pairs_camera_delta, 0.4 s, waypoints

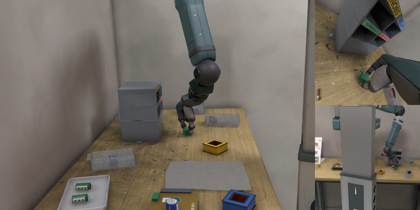R 103 83 1151, 13 95 29, -51 -19 84, 5, tips 15 32 124, 16 59 125, 6 44 70. Base. Camera 386, -6 -97 -24

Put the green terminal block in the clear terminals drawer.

position x=-10 y=-33 z=+0 rotation rx=-2.2 ry=+2.5 rz=+2.5 grip=-5 thumb thumb_x=+1 thumb_y=+9 thumb_z=-2 index index_x=+2 index_y=-9 index_z=-2 middle middle_x=+0 middle_y=+0 middle_z=-5 | base forward=+0 left=+0 turn_left=+0.0
